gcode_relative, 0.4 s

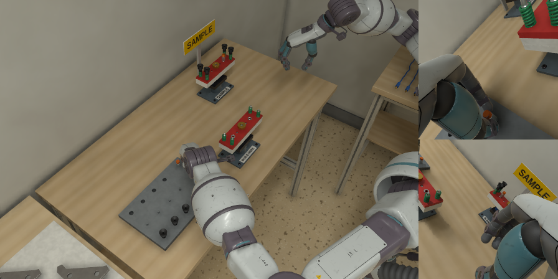R 679 -36 239, 0 0 -100, 83 56 0, 40, tips 22 27 153, 34 88 155, 9 89 154. L 706 464 42, 6 -3 -100, -93 37 -6, 5, tips 21 -40 153, 24 -75 155, 9 -54 93. Camera 92 997 1123, 47 -47 -75, -71 -71 0

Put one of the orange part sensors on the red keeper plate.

T1 G91 G1 X0.0 Y0.0 Z0.0 A0.0 B0.0 C0.0 S40.6
T2 G91 G1 X0.0 Y0.0 Z0.0 A0.0 B0.0 C0.0 S0.0
T2 M100 (thumb) 0.1 -3.0 0.0
T2 M100 (index) 0.1 4.7 -1.5
